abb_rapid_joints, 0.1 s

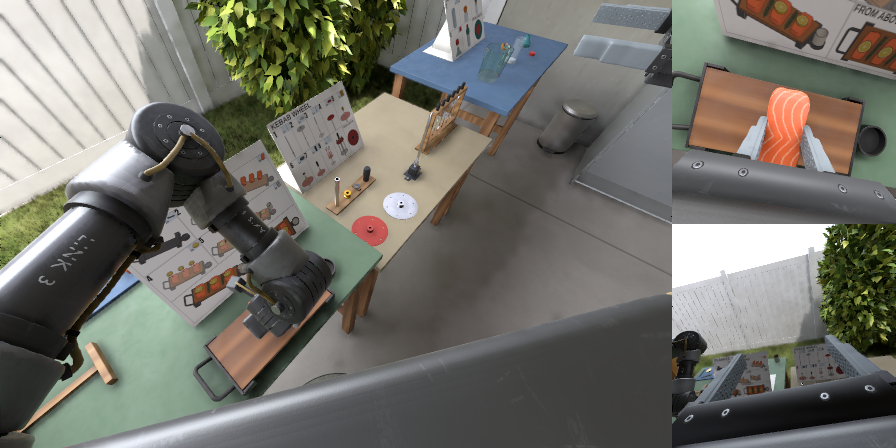R joints 7 66 52 121 -65 22 -90, 449 -441 583, 76 64 -7, 64 -76 3, 110. L joints 88 -17 -133 121 -76 -25 87, 349 91 94, 30 22 -93, 59 -81 0, 44. Torso joints 902. Base. Camera 122 -16 728, 56 -13 -82, -22 -98 0
T_ROB_R: MoveAbsJ [6.6,65.6,51.5,121.1,-64.9,21.6,-90.0], vmax, fine, tool0;
T_ROB_R: g_MoveTo 110.0;
T_ROB_L: MoveAbsJ [88.4,-17.3,-133.2,120.9,-76.2,-24.7,86.9], vmax, fine, tool0;
T_ROB_L: g_MoveTo 44.5;
Set_torso [902.4];
Set_base [0.0,0.0,0.0];

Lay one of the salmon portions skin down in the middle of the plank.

T_ROB_L: MoveAbsJ [88.4,-17.3,-133.3,121.0,-76.2,-24.9,87.0], vmax, fine, tool0;
T_ROB_L: g_MoveTo 43.0;
